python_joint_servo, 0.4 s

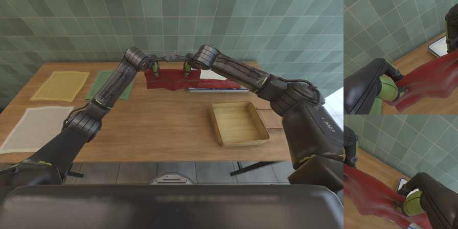R joints 72 28 -75 89 36 -66 67, 627 -74 157, 18 14 -97, 98 -1 18, 1, tips 16 32 125, 24 50 126, 7 46 125, -10 43 56, -22 41 51. L joints 50 17 -41 88 20 -75 44, 631 76 149, 18 -16 -97, -98 0 -18, 0, tips 16 -35 125, 25 -50 125, 6 -46 124, -10 -43 56, -22 -42 51. Torso joints 450. Base. Head 0 57. Camera 95 0 585, 54 0 -84, 0 -100 0
right.servo_j([1.253, 0.495, -1.302, 1.561, 0.620, -1.151, 1.168])
right.gripper.move(0.001)
right.move_thumb(0.016, 0.032, 0.125)
right.move_index(0.024, 0.050, 0.126)
right.move_middle(0.007, 0.046, 0.125)
right.move_ring(-0.010, 0.043, 0.056)
right.move_little(-0.022, 0.041, 0.051)
left.servo_j([0.878, 0.292, -0.720, 1.542, 0.353, -1.305, 0.761])
left.gripper.move(0.000)
left.move_thumb(0.016, -0.035, 0.125)
left.move_index(0.025, -0.050, 0.125)
left.move_middle(0.006, -0.046, 0.124)
left.move_ring(-0.010, -0.043, 0.056)
left.move_little(-0.022, -0.042, 0.051)
torso.move(0.450)
base.move(0.000, 0.000, 0.000)
head.move(-0.002, 0.999)

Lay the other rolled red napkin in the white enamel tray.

right.servo_j([1.253, 0.496, -1.302, 1.562, 0.620, -1.151, 1.166])
right.gripper.move(0.000)
right.move_thumb(0.017, 0.053, 0.118)
right.move_index(0.021, 0.040, 0.122)
right.move_middle(0.005, 0.039, 0.121)
right.move_ring(-0.011, 0.044, 0.056)
right.move_little(-0.021, 0.041, 0.051)
left.servo_j([0.878, 0.293, -0.719, 1.543, 0.355, -1.305, 0.758])
left.move_thumb(0.017, -0.054, 0.118)
left.move_index(0.021, -0.040, 0.122)
left.move_middle(0.005, -0.040, 0.121)
left.move_ring(-0.011, -0.044, 0.056)
left.move_little(-0.021, -0.042, 0.051)
base.move(0.001, -0.004, -0.002)
